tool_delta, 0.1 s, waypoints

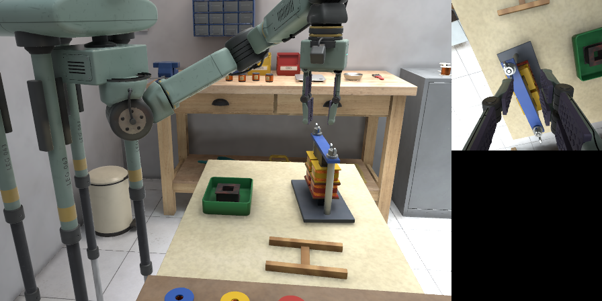R 191 193 759, 0 100 0, -92 0 39, 34. Base. Camera 429, 0 33 94, 100 1 0

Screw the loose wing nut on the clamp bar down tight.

R498544498500500499500 B500500500
